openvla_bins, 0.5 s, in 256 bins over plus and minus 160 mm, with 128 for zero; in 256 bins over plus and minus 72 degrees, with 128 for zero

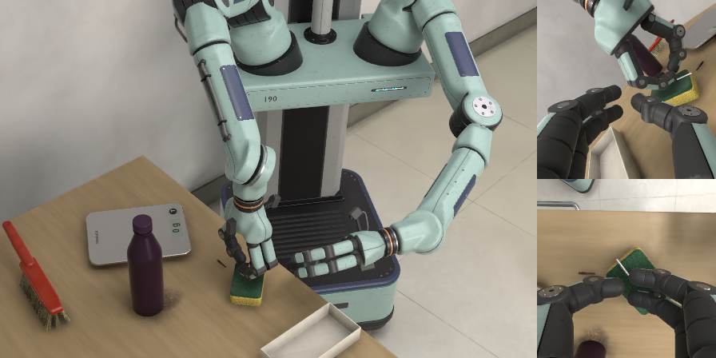R -50 182 1881, -5 76 65, 64 52 -56, 4, tips 0 -14 158, 15 12 160, -15 12 160. L 66 173 1816, -94 21 -27, -27 6 96, 11, tips 0 18 177, 15 -16 178, -15 -16 178. Camera 1390, 4 -77 -64

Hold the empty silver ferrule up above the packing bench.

129 130 135 129 115 117 6 128 128 128 128 128 128 128 128 128 128 128 128 128 128 128 18 128 128 128 128 128 128 128 128 128
